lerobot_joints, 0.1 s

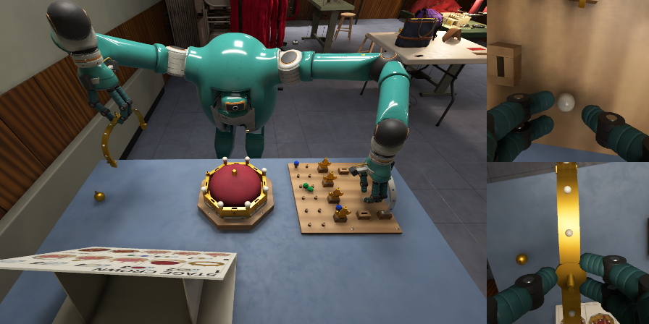R joints 130 79 -72 93 112 -109 -43, 496 -272 1088, 0 0 -100, -1 100 0, 17, tips 0 -17 145, 12 17 146, -12 16 146. L joints 93 96 -75 92 -86 78 -150, 507 495 849, 4 11 -99, -98 -19 -6, 22, tips 0 20 145, 12 -19 146, -12 -19 146. Torso joints 387. Base. Camera 988 157 1421, -71 -10 -70, -12 99 -2
{"right_j1.pos": 129.7, "right_j2.pos": 79.1, "right_j3.pos": -71.9, "right_j4.pos": 93.1, "right_j5.pos": 111.6, "right_j6.pos": -109.3, "right_j7.pos": -42.9, "right_grip.pos": 13, "right_thumb_x.pos": 0.0, "right_thumb_y.pos": -16.9, "right_thumb_z.pos": 145.0, "right_index_x.pos": 11.5, "right_index_y.pos": 17.2, "right_index_z.pos": 146.2, "right_middle_x.pos": -11.5, "right_middle_y.pos": 16.3, "right_middle_z.pos": 146.1, "left_j1.pos": 92.8, "left_j2.pos": 96.3, "left_j3.pos": -75.1, "left_j4.pos": 91.9, "left_j5.pos": -86.3, "left_j6.pos": 77.7, "left_j7.pos": -150.2, "left_grip.pos": 18, "left_thumb_x.pos": 0.0, "left_thumb_y.pos": 20.3, "left_thumb_z.pos": 145.2, "left_index_x.pos": 11.5, "left_index_y.pos": -19.1, "left_index_z.pos": 146.2, "left_middle_x.pos": -11.5, "left_middle_y.pos": -19.3, "left_middle_z.pos": 146.1, "t1.pos": 387.2, "forward.pos": 0.0, "left.pos": 0.0, "turn_left.pos": 0.0}

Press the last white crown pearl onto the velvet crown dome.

{"right_j1.pos": 129.6, "right_j2.pos": 79.1, "right_j3.pos": -72.0, "right_j4.pos": 93.1, "right_j5.pos": 111.6, "right_j6.pos": -109.3, "right_j7.pos": -42.9, "right_grip.pos": 1, "right_thumb_x.pos": 0.0, "right_thumb_y.pos": -3.3, "right_thumb_z.pos": 139.2, "right_index_x.pos": 11.5, "right_index_y.pos": 5.8, "right_index_z.pos": 142.0, "right_middle_x.pos": -11.5, "right_middle_y.pos": 6.0, "right_middle_z.pos": 142.2, "left_j1.pos": 93.7, "left_j2.pos": 95.7, "left_j3.pos": -78.6, "left_j4.pos": 91.4, "left_j5.pos": -86.3, "left_j6.pos": 75.1, "left_j7.pos": -150.2, "left_grip.pos": 18, "left_thumb_x.pos": 0.0, "left_thumb_y.pos": 20.8, "left_thumb_z.pos": 145.1, "left_index_x.pos": 11.5, "left_index_y.pos": -19.2, "left_index_z.pos": 146.2, "left_middle_x.pos": -11.5, "left_middle_y.pos": -20.1, "left_middle_z.pos": 146.1, "t1.pos": 387.5, "forward.pos": 0.0, "left.pos": 0.0, "turn_left.pos": 0.0}
